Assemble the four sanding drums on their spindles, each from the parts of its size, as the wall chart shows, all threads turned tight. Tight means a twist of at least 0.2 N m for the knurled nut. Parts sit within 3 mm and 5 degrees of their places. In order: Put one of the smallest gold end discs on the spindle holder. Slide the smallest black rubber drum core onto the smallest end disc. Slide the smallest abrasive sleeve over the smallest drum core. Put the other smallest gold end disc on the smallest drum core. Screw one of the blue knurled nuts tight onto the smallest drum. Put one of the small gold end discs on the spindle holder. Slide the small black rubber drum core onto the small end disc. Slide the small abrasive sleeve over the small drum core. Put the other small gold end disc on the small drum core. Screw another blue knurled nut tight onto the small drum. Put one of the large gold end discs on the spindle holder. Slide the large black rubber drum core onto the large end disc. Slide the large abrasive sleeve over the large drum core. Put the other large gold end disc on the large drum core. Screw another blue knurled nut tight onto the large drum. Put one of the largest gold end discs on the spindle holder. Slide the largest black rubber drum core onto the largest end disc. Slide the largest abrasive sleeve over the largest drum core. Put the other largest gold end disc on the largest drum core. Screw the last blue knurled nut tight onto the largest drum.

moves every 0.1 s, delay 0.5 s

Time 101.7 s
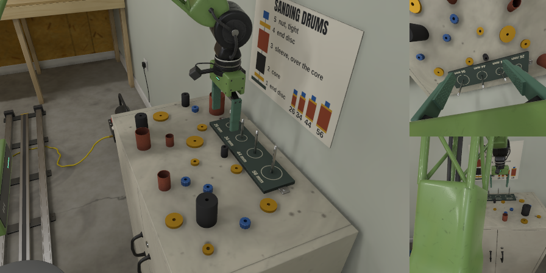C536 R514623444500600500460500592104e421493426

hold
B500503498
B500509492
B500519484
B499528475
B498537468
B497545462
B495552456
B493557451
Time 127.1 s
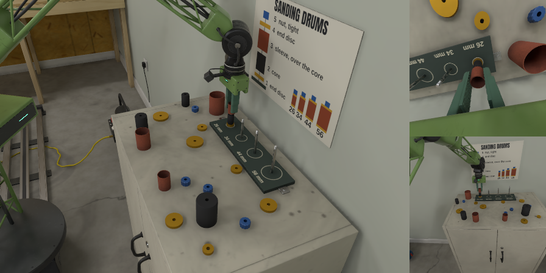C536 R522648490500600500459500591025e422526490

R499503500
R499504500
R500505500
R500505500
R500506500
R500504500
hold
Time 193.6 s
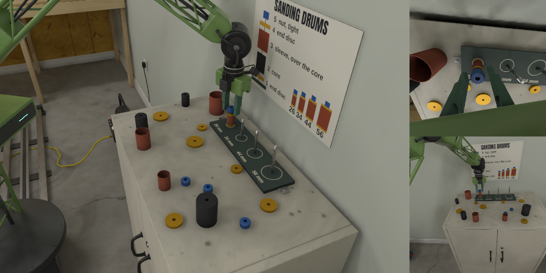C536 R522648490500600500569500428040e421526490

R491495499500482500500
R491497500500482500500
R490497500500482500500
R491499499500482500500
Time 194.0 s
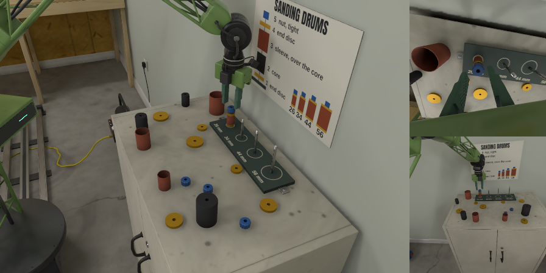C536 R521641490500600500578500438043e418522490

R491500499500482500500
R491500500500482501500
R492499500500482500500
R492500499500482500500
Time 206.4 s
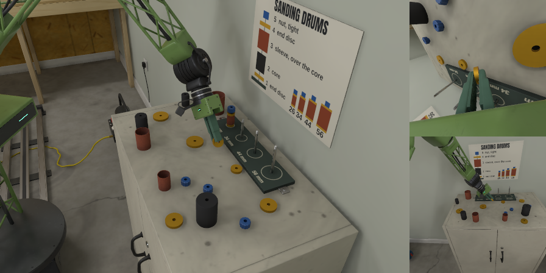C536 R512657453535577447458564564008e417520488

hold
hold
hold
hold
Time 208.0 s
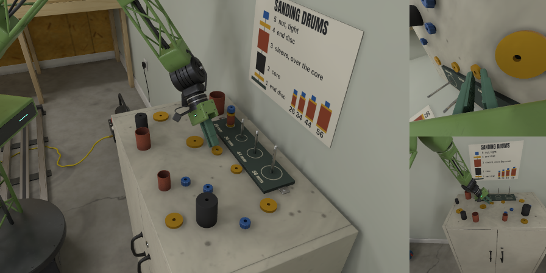C536 R509661457536575444459567562014e417521492

R500497499513501507500
R501500497513502507500
R502502497513501508500
R502502497514501509500
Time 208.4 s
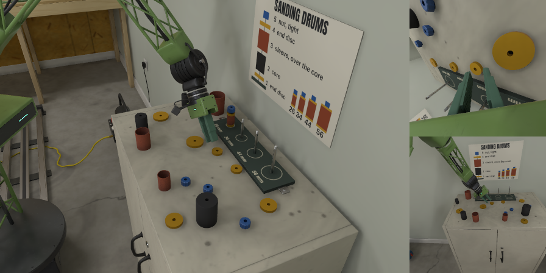C536 R508657459529584455454554571037e413517488

R502501497515501509500
R502501496516502508500
R502501497515502508500
R502500498512501507500
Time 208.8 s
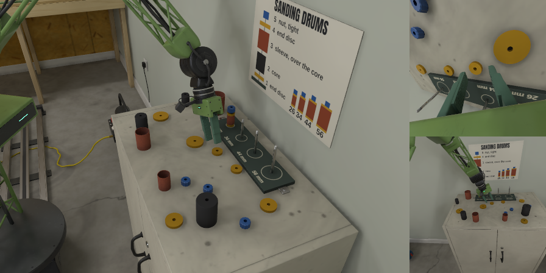C536 R508657458517594471450534580045e413517482

R502501499508500504500
R500502499
hold
hold
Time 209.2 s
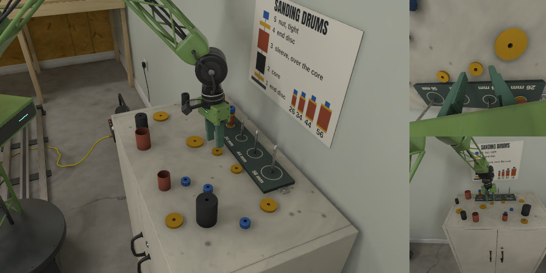C536 R509657457504600493450508586045e417522473

hold
hold
hold
R502507498
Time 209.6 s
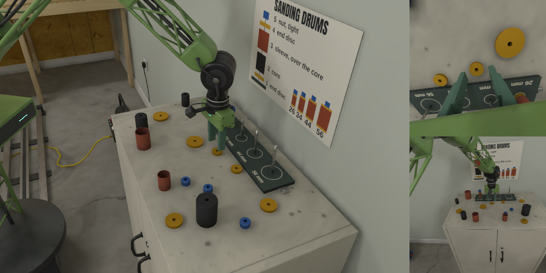C536 R509658457500600500449500586045e418524470

R503513497
R503516498
R501513499
R500509500
R500504500
hold
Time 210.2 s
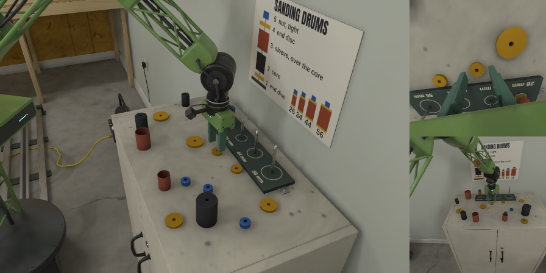C536 R510661456500600500449500586045e420526470

R500500500500500500479
hold
R500500500
hold
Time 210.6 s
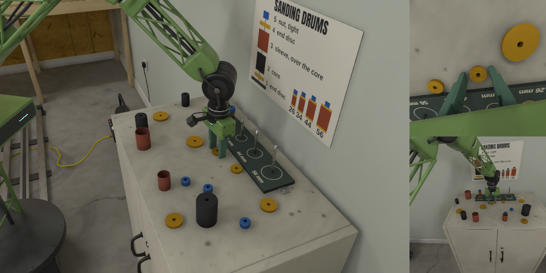C536 R510665456500600500449500586045e422528469

hold
hold
hold
hold
R500489500500501500500
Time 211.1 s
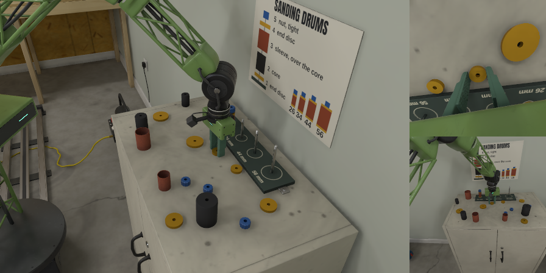C536 R510665456500600500449500586033e422528469

R502476502
R506462506500503500500
R513457510500504501500
R523459518500504500500
R532468524500504500500
R534480526500504500500
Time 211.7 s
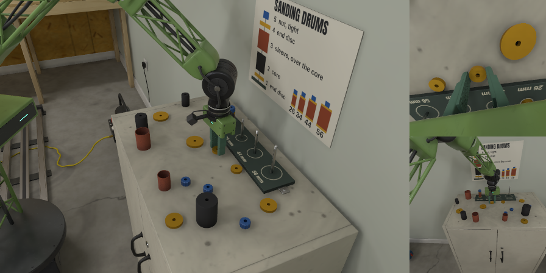C536 R511659456500600500450500587033e420526470

R531489524500503500500
R522500517
R513510510
R505508503
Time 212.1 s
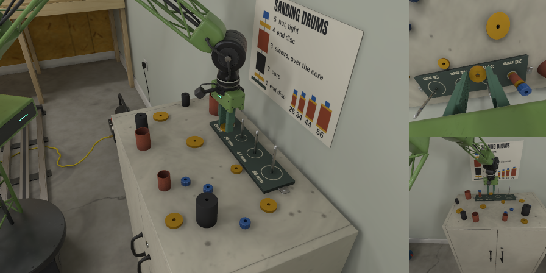C536 R520642464500600500456500590033e419524475

R501503500
hold
R500501500
hold
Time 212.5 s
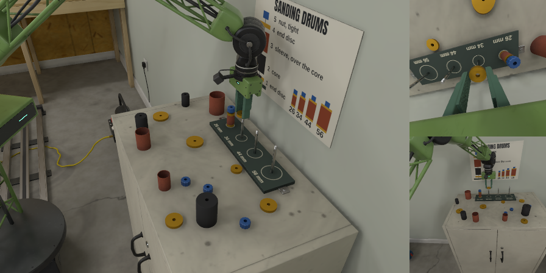C536 R530641472500600500458500591033e425530480

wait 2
R500501500
R500503500
R500504500
R500505500
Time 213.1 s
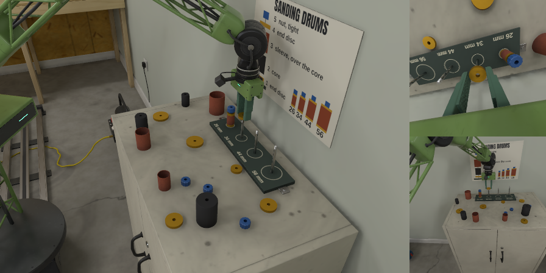C536 R530642472500600500458500591033e425531480

R500505500
R500505500
R500504500
hold
hold
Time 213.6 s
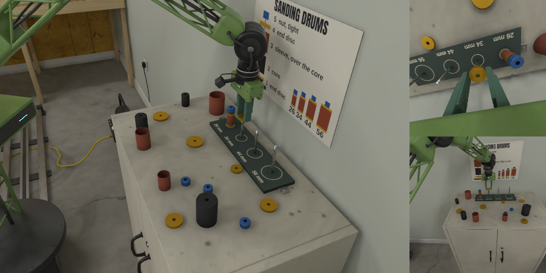C536 R530643472500600500458500591033e426531480

hold
R500509500
R500519500
R500527500
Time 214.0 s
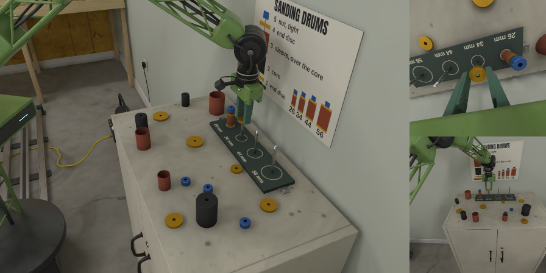C536 R530645472500600500458500591033e426532480

R500530500
R500527500
R500519500
R500509500
R500505500500501500510
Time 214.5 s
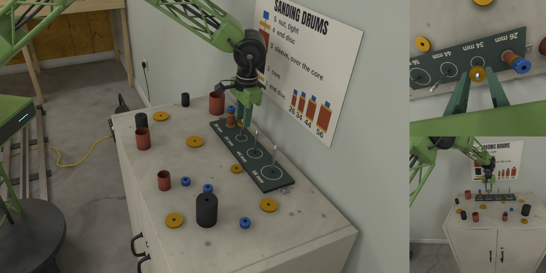C536 R530651472500600500458500591033e428535479

hold
hold
hold
hold
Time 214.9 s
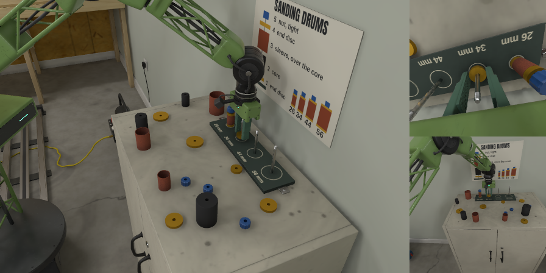C536 R530661472500600500458500591033e431539479

hold
R500489500
R500476500
R499461501
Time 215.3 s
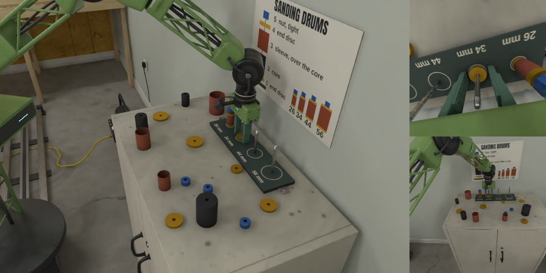C536 R530662472500600500459500591043e431539479

R498453503
R494452506
R491459510
R484475517
R477490525500501500500
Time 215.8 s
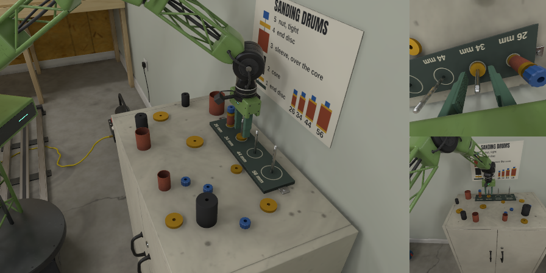C536 R530652472500600500459500591043e428534480

R470499533
R465503538
R463503540
R463504539
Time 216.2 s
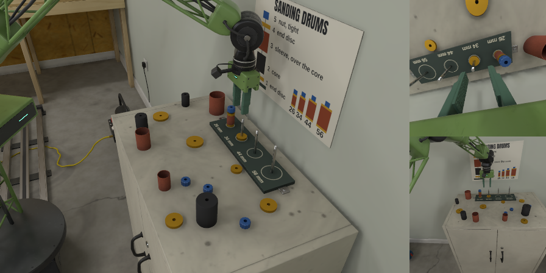C536 R525635477500600500459500591043e420524482

R463504539
R463503539500501501500
R463504539
R465504538
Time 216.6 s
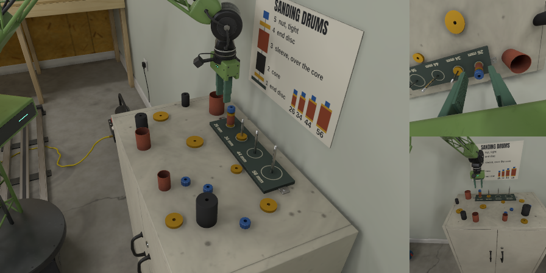C536 R510635492501600500460501592043e410514491

R469509533501500500500
R476513526
R486517515
R495516506
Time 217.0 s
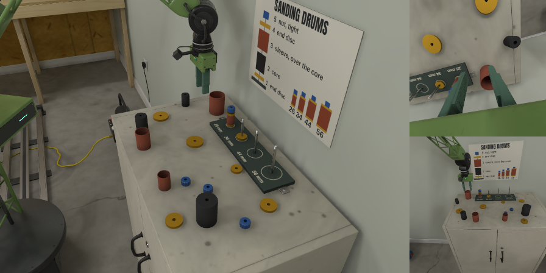C536 R493637509500600499461501592043e400505501

R499509502
R499503501
hold
hold
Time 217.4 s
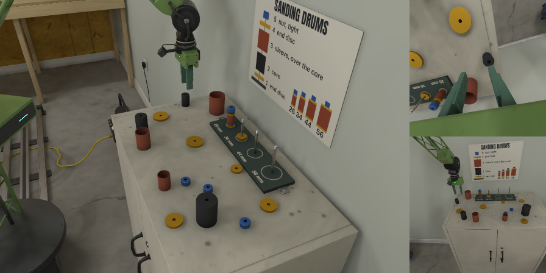C536 R482642521501600500461500592043e396503507

hold
B500500506
B500500512
B500500511
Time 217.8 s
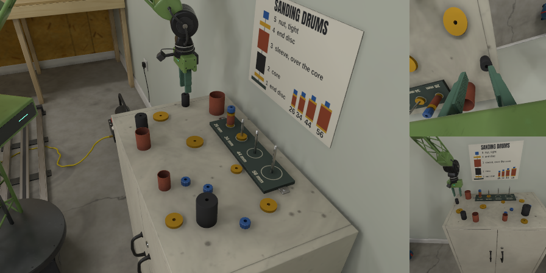C536 R482645521500600500461500592043e397504507

hold
hold
hold
hold
R500505500
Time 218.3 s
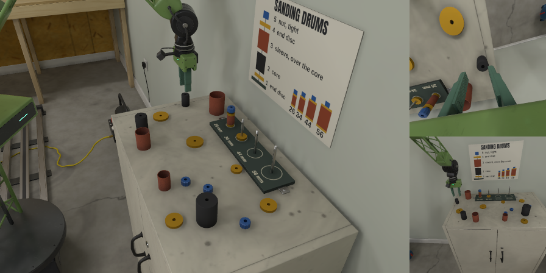C536 R481645526500600500459500591043e397504510

R500509500
R500507501
R499502500
hold
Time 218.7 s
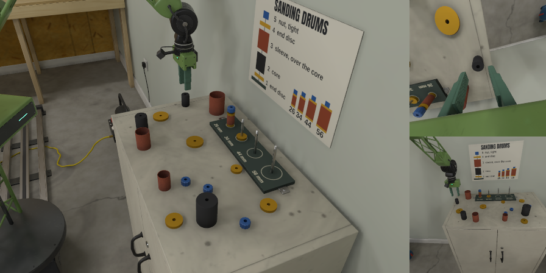C536 R481645526500600500458500591043e397504510

hold
hold
hold
hold
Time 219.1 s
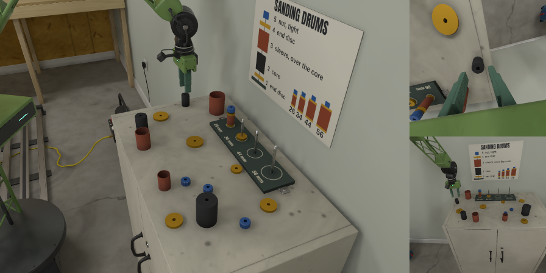C536 R481648527500600500458500591043e398505511

R501507501
R501514501
R501520500
R500521500
R500519500
R500514500
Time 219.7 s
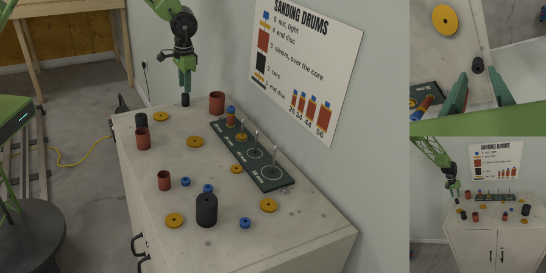C536 R481648526500600500458500591043e399505511

R499508500
R500504500
R500501500
R500500500500500500478
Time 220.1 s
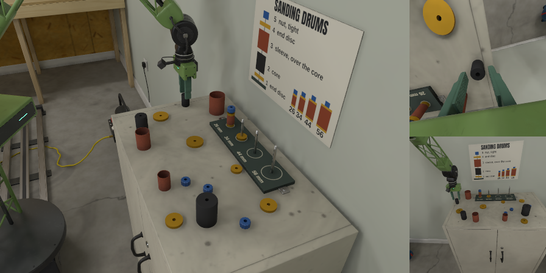C536 R481657527500600500458500591043e404510512

hold
hold
hold
hold
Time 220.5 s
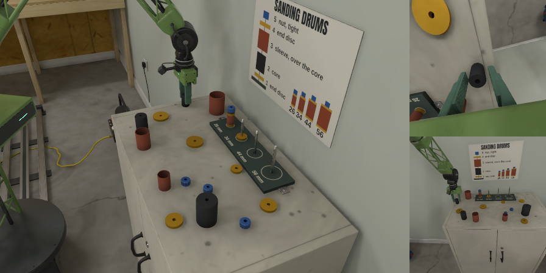C536 R481660527500600500458500591043e405511512

hold
hold
hold
R500489500
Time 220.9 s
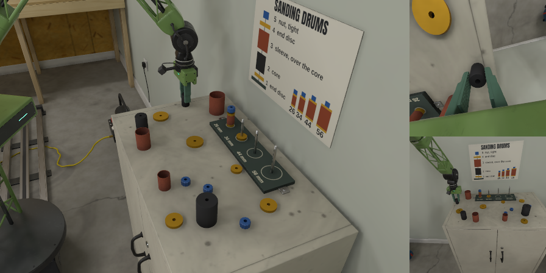C536 R481660527500600500458500591028e405511512

R501476499
R504462494
R510455489
R517456480
R524463472
R530475465
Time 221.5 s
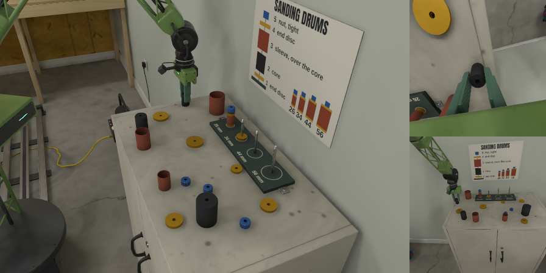C536 R481656527500600500458500591027e402508511

R534485461
R536494459
R535498459
R535500459
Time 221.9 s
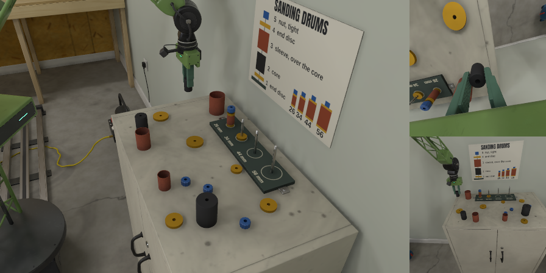C536 R487638520500600500458500591027e397503505

R536501459
R536501458
R535501459
R532504462
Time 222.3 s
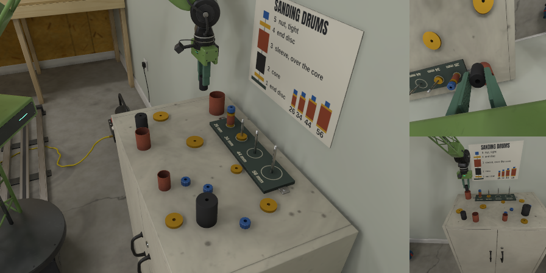C536 R502631503500600500458499591027e405509496

R528507467
R519510478
R511512488
R504509496
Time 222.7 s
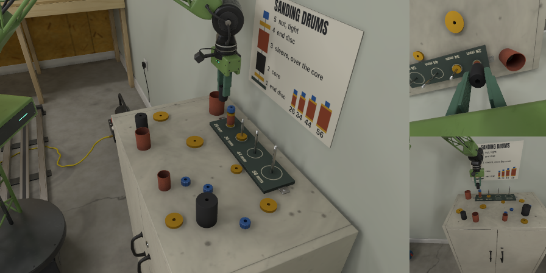C536 R519632485500600500458499591027e416520486

R501504499
hold
hold
hold
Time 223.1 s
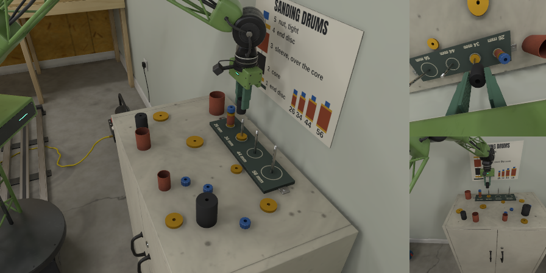C536 R529635473500600500458499591027e423529480

R500500500
hold
hold
hold
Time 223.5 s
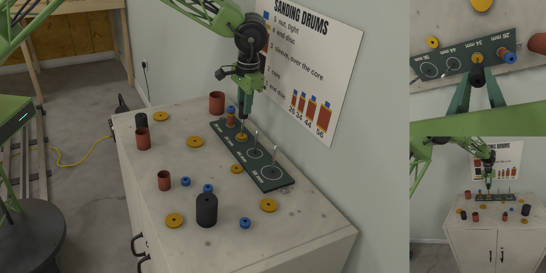C536 R530637472500600500458500591027e424529480

R500501500
R501502500
R501504499
R500505500
R500505500
R500505500
R500505500
hold
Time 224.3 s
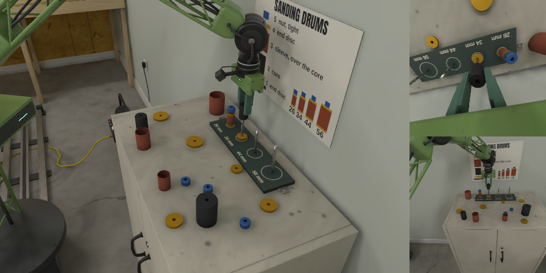C536 R530638472500600500458500591027e424530480

R500500500500500500504
hold
hold
hold
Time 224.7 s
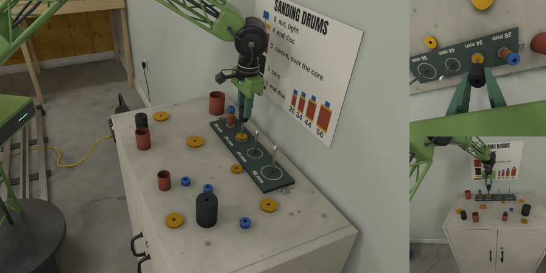C536 R530640472500600500458500591028e425530480

hold
R500508500
R500517500
R500524500
R500526501
R500523500
R500517500
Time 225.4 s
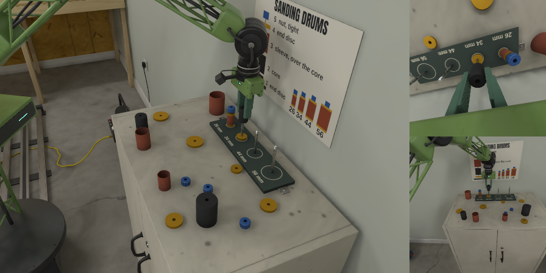C536 R530641472500600500458500591029e425531480

R500509500
R500504500500500500511
R500501500
hold
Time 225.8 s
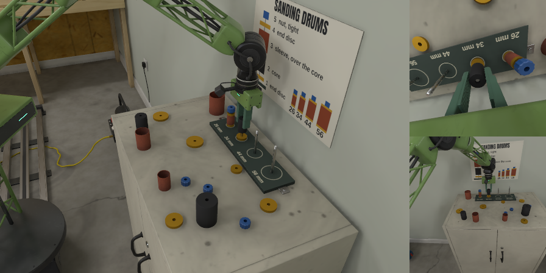C536 R530652472500600500458500591029e428535480

hold
hold
hold
R500489500
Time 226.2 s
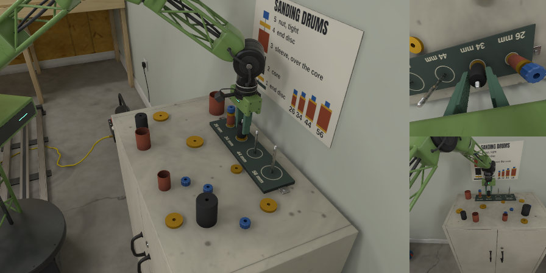C536 R530655472500600500458500591040e429536479

R499478499
R493476494
R486482487500500500508
R475487476
R465491468
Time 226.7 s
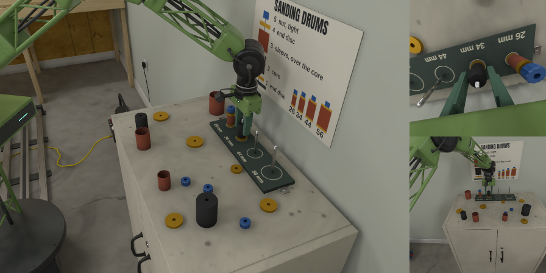C536 R530653472500600500458500591040e428535480

R461496464
R461498463
R461499463
R461499463
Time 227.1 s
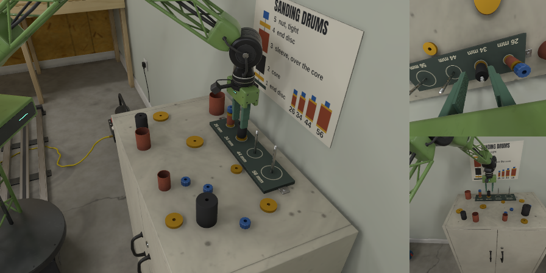C536 R524645466500600500458500591048e422527476

R460499463
R460499463
R460500463
R461501464
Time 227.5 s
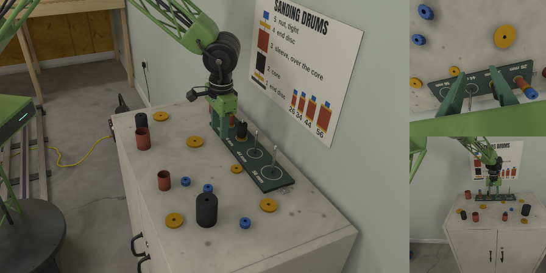C536 R507643449501600500458500591048e411517467

R463503466
R468504469
R477508478
R486511487
